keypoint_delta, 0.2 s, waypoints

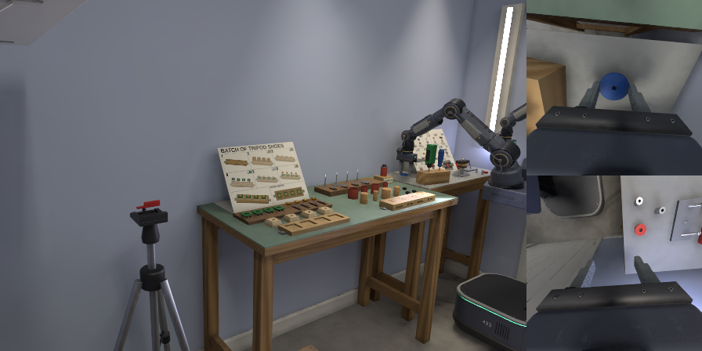R 1527 436 2461, 0 100 0, -55 0 83, 72. L 863 512 2308, 0 100 0, -55 0 83, 52. Base. Camera 548, 0 23 97, 100 -2 0

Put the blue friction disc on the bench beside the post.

R500500500 L501458501504501493495501506 B500500500
